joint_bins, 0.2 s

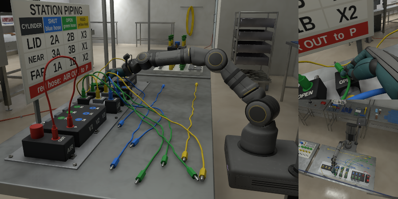R joints 30 43 28 60 26 25 18, 730 -50 60, 47 69 -55, 83 -56 -1, 0, tips 9 48 99, 16 33 102, 5 37 61. Torso joints 349. Base. Camera 293 1011 357, 19 -93 -31, -98 -20 0

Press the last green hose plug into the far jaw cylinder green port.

128 128 128 128 128 128 128 0 127 129 128 128 128 128 128 128 128 128 128 128 128
